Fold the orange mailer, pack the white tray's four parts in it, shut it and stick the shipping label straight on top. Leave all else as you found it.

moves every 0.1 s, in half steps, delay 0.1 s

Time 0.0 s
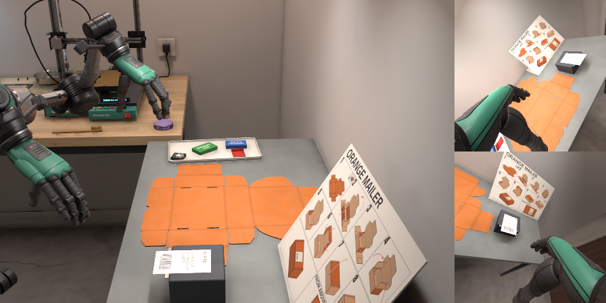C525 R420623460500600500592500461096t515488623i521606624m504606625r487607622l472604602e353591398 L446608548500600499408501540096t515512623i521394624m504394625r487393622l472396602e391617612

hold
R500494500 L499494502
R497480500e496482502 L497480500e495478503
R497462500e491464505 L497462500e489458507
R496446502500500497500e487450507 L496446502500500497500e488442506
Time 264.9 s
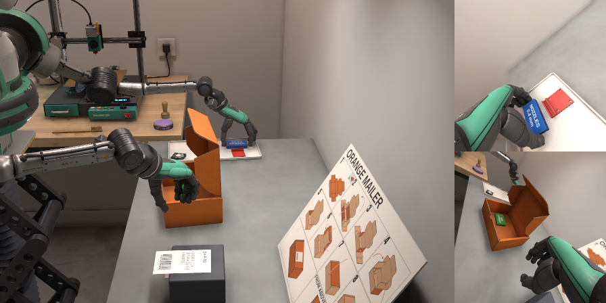C525 R469642498509599511562486577030t515524624i521569626m505569626r487570621l472572609e379590434 L509673649501600500400501494068t515495625i521413625m504412625r487413622l473412609e401622647

Lt500499500i500502500m501500500r500504500l500502500
Lt500493500i500505500m500502499l500502500
Lt501485500i500507500m500504499
Lt501484500i499508500
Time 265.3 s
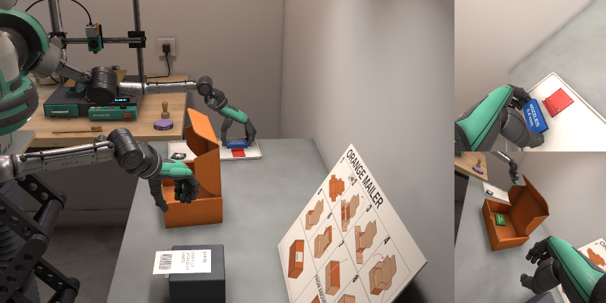C525 R469642498509599511562486577030t515524624i521569626m505569626r487570621l472572609e379590434 L509673649500600500400500494067t515495625i521413625m504412625r487417622l473415609e401622647

Lt501484499i499510500m500506500r500501500l500501500
L500492500
L500482500
L500462500t500486499
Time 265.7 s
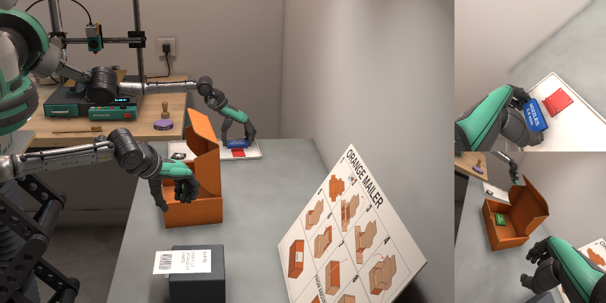C525 R469642498509599511562486577030t515524624i521569626m505569626r487570621l472572609e379590434 L509673649500600500400500494065t515493625i521413625m504413625r487418622l473417609e401622647

L500450500
L500460500
L500482500
hold
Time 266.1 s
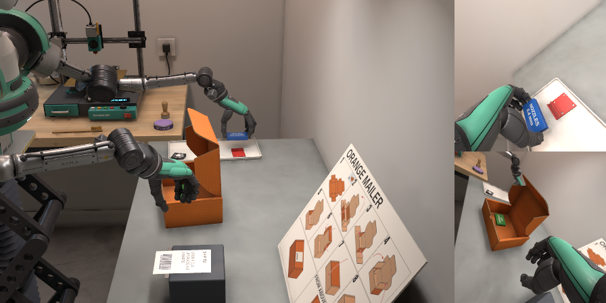C525 R469642498509599511562486577030t515524624i521569626m505569626r487570621l472572609e379590434 L509665649500600500400500495065t515493624i521414626m504413625r487419622l473417609e401620649

hold
hold
hold
L495444496
L487396487e494480526
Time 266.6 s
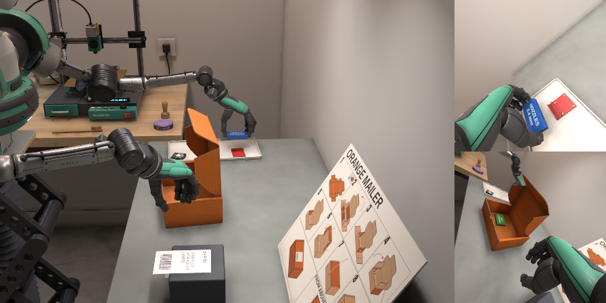C525 R470642498509599511562486577030t515524624i521569626m505569626r487570621l472572609e379590434 L509665649500600500400500494065t515493624i521414626m504413625r487419622l473417609e401620649

L460392460501498498500
L430432431
L407466411
L401480406499498502500
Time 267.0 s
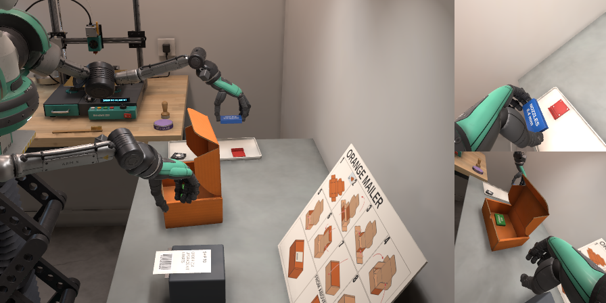C525 R470642498509599511562486577030t515524624i521569626m505569626r487570621l472572609e379590434 L502647642501600501400501494065t515493624i521414626m504413625r487419622l473417609e396620654

L399490402
L399492402499498502500
L399494402
L398496403500498503500
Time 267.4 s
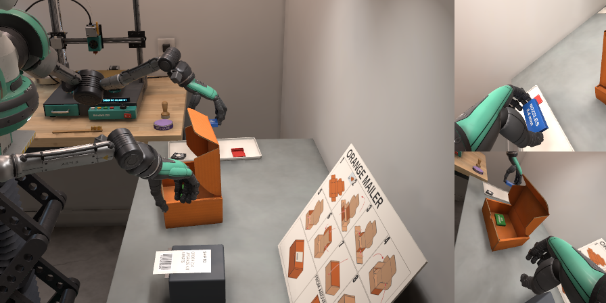C525 R469642498509599511562486577030t515524624i521569626m505569626r487570621l472572609e379590434 L482644622501600500400501492065t515493624i521414626m504413625r487419622l473417609e386627657

L398500403
L399502402
L407504395499498502500
L423504388
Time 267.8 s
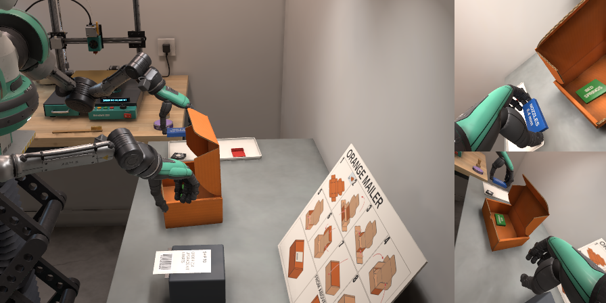C525 R469642498509599511562486577030t515524624i521569626m505569626r487570621l472572609e379590434 L459644600501600500400501491065t515493624i521414626m504413625r487419622l473417609e381634652

L461504376
L496502367
L521502361e569498394
L529502362e573480402
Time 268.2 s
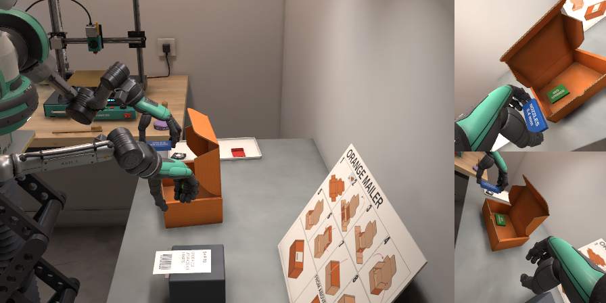C525 R469642498509599511562486577030t515524624i521569626m505569626r487570621l472572609e379590434 L453644575500600500400500490065t515493624i521414626m504413625r487419622l473417609e391637634

L535504369500500500500e581454421
L545510383e570452425
L571524418e547462438
L586542453498500499500
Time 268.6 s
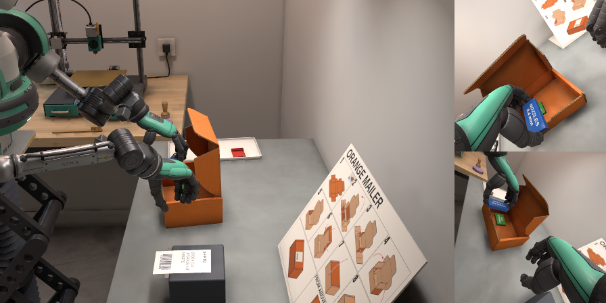C525 R469642498509599511562486577030t515524624i521569626m505569626r487570621l472572609e379590434 L461646550500600501400500490065t515493624i521414626m504413625r487419622l473417609e405629618

L575568483
L551586497
L526588503
L512578504
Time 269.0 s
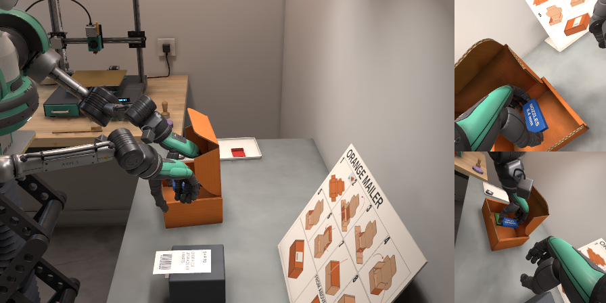C525 R470642498509599511562486577030t515524624i521569626m505569626r487570621l472572609e379590434 L475660545500600501400500490065t515493624i521414626m504413625r487419622l473417609e405629614

L503566502
L500554503
L500530503
hold
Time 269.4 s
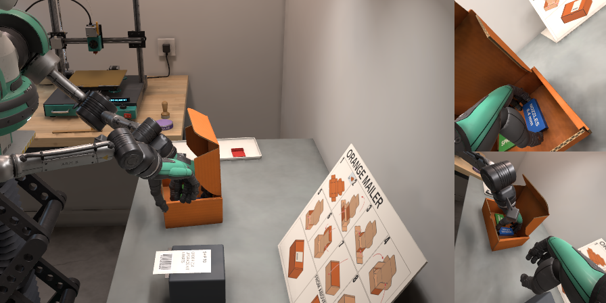C525 R469642498509599511562486577030t515524624i521569626m505569626r487570621l472572609e379590434 L475671545500600500400500490065t515493624i521414626m504413625r487419622l473417609e402632614

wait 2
L500500500t500492500i500505500m500503500
L500502500t501500500i500501500m500501500
L500500500t500501500i500499500m500499500r500499500l500499500
L499492502t500501500i500498500m500498500r500498500l500498500
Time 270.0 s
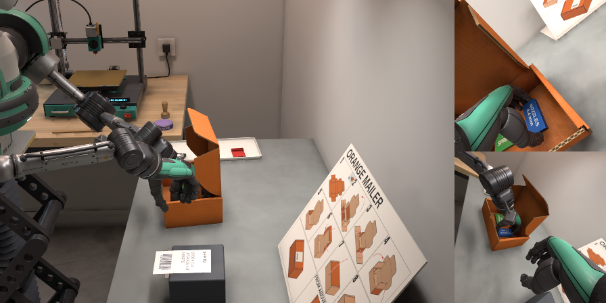C525 R469642498509599511562486577030t515524624i521569626m505569626r487570621l472572609e379590434 L476673546500600500400500490067t515495624i521413625m504413625r487419622l473417609e402632614

L497456500t500501500i500497500m500497500r500497500l500497500e512486504
L494418498t500502500i500497500m500497500r500496500l501499500e521478506
L483398496t500504500i500496500m500495500r500491500l500492498
L466402501r500490500l500491498
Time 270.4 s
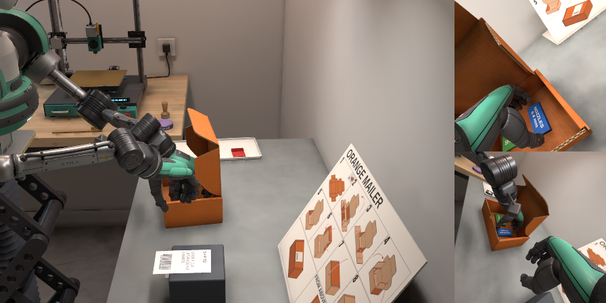C525 R470642498509599511562486577030t515524624i521569626m505569626r487570621l472572609e379590434 L475662546501600500400501490072t515497624i521410626m504410625r487415622l473414609e405629615

L437416511i500498500l499493498
L418434529
L422460566e489502575
L440478603e481494610
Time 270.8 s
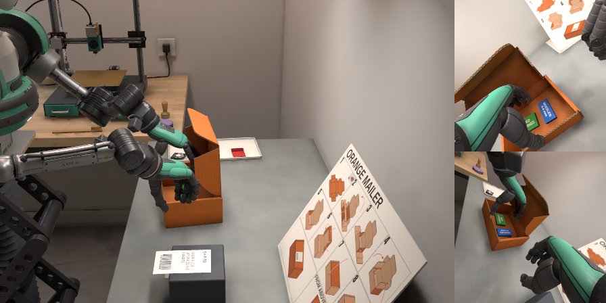C525 R470643498509599511562486577030t515524624i521569626m505569626r487570621l472572609e379590434 L462647549501600500400501490078t515500624i521407626m504406625r487406622l472406607e404630623

L458492630l500501501e463494624
L467496637e444498622
L474498638l501500500e434490618
L485496637l500499500e430480613
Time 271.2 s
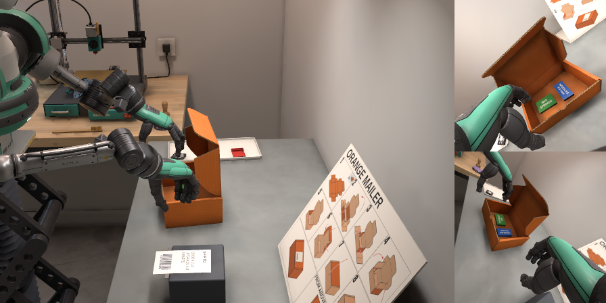C525 R470642498509599511562486577030t515524624i521569626m505569626r487570621l472572609e379590434 L453645575501600500400501490078t515500624i521407626m504406625r487406622l472406608e393629648

L517494629e442468595
L553496619e462464570
L584496606e483472537
L600496595500498500500e502482514
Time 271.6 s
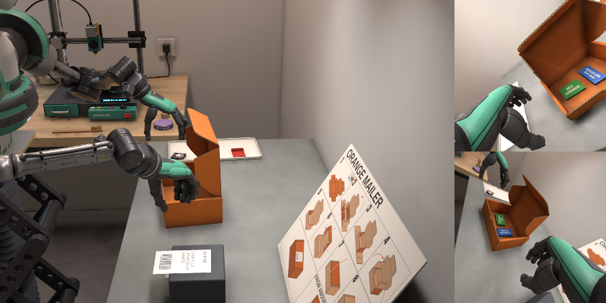C525 R469642498509599511562486577030t515524624i521569626m505569626r487570621l472572609e379590434 L459644600500600500400500491078t515500624i521407626m504406625r487406622l473406608e385622663

L605498589
L607500588
L611502586500500500500
L613506583
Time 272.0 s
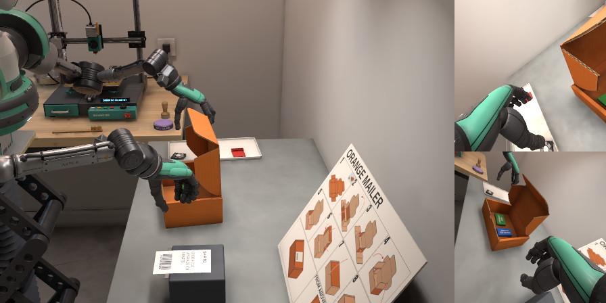C525 R469642498509599511562486577030t515524624i521569626m505569626r487570621l472572609e379590434 L480644619500600500401500490078t515500624i521407626m504406625r487406622l473406608e389619662

L612508581
L608514576
L591540565
L568566546
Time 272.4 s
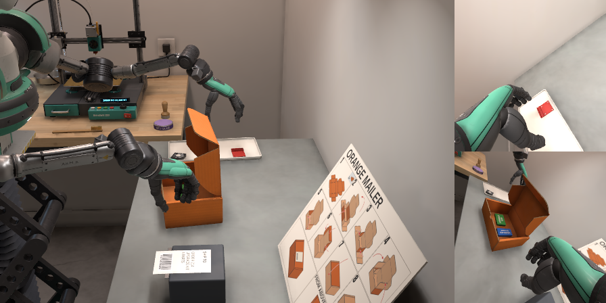C525 R470642498509599511562486577030t515524624i521569626m505569626r487570621l472572609e379590434 L503646635499600500401499490078t515500624i521407626m504406625r487406622l473406608e400615656

L537554524
hold
L501502498
hold
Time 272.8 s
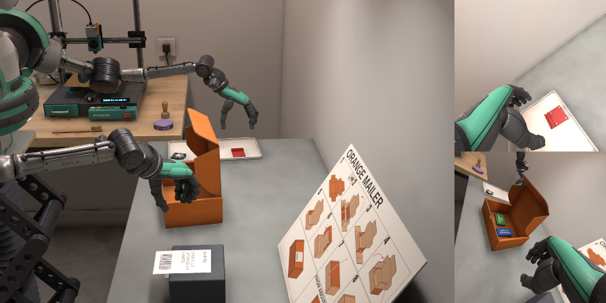C525 R470642498509599511562486577030t515524624i521569626m505569626r487570621l472572609e379590434 L510654640500600500401500490078t515500624i521407626m504406625r487406622l473406608e402615653

hold
hold
L501502498
hold
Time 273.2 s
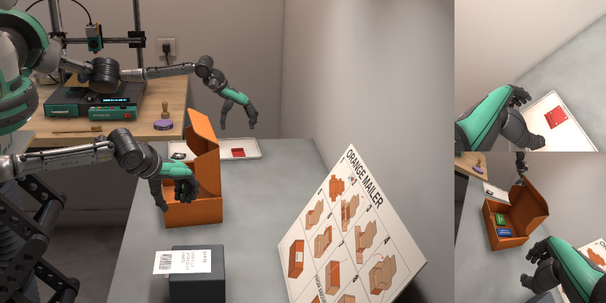C525 R470642498509599511562486577030t515524624i521569626m505569626r487570621l472572609e379590434 L509654640500600500401500490078t515500624i521407626m504406625r487406622l473406608e402615652

hold
hold
L498532496500498500500t500494500i500505500m500506500r500504500l500505502
L498564493t500489500i500510500m500511500r500510500
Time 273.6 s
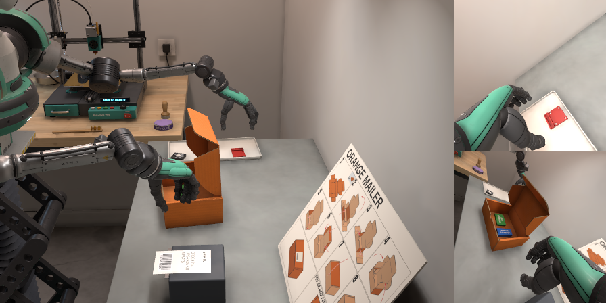C525 R469642498509599511562486577030t515524624i521569626m505569626r487570621l472572609e379590434 L510654640500600500401500490078t515500624i521407626m504406625r487406622l473407608e402615652

L495580493t500496500i500501500m500501500r500506500l500503501
L498566496t500491500i500504500m500502500r500506499l500505500
L500556497t500497500i500504500m500505500r500502499l500503500
L500542500t500497500i500504500m500505500r500504500l500501499
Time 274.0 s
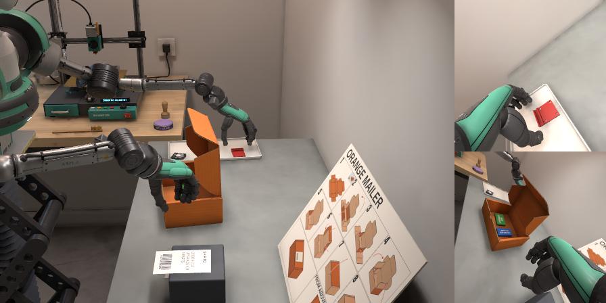C525 R470642498509599511562486577030t515524624i521569626m505569626r487570621l472572609e379590434 L509670639500600500401500489059t515489624i521416626m504414625r487415621l473417611e401620649

L498526499i500500499m501500500l499499498
Lt500492500i500503500m500501500l499498498
Lt501486499i500506500m500502500
Lm500503500
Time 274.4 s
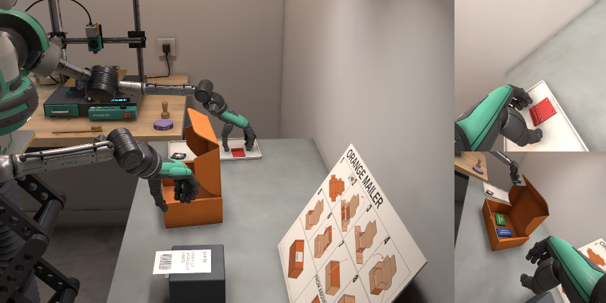C525 R469642498509599511562486577030t515524624i521569626m505569626r487570621l472572609e379590434 L509673639501600500401501489050t515483624i521418625m504417625r487418622l473416609e401621648

Lt501490498i500507499m500505499r500506500l500506500
L499502502t500490498i500510499m500507499r500508500l500509500
L497500500t500491498i500510499r500508500
Lt500492498i500510499m500505500r500505500l500505500
